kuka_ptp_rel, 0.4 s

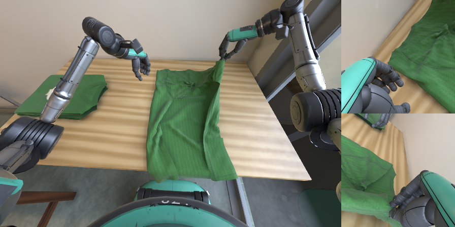R joints 75 24 -21 50 77 -90 -66, 667 -210 966, 12 18 -98, 26 94 21, 0, tips 15 38 125, 22 51 126, 4 49 126, -12 47 122, -28 49 110. L joints 54 34 -30 104 48 -86 14, 573 150 930, -2 -2 -100, -91 41 1, 30, tips 15 -24 125, 21 -69 126, 4 -69 125, -12 -69 122, -28 -71 109. Torso joints 210. Base. Head 3 46. Camera 150 4 1248, 57 4 -82, 5 -100 -1

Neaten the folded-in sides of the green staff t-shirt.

R: PTP_REL {A1 -0.43, A2 -2.49, A3 -0.92, A4 4.23, A5 -1.30, A6 1.17, A7 5.21}
L: GRIP(30.0)
